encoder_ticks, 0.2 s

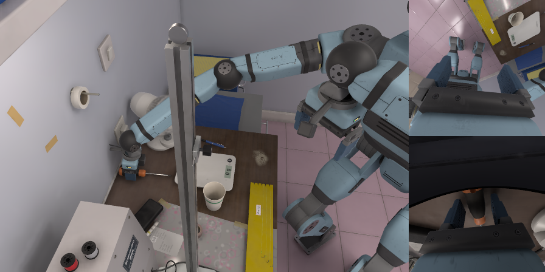R joints 73 38 -106 32 102 -59 34, 752 -606 23, 9 -7 -99, -64 -77 0, 53. L joints 114 7 -86 86 -66 98 -98, 506 -71 533, 0 0 -100, 0 -100 0, 94. Torso joints 311. Camera 963 148 1012, -40 -55 -73, -81 59 0
2879,2475,837,2407,3213,1379,2431,53,3349,2129,1071,3029,1296,3166,931,94,311

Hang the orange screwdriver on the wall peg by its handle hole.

2869,2464,843,2385,3217,1381,2419,50,3349,2129,1071,3029,1296,3165,931,94,311
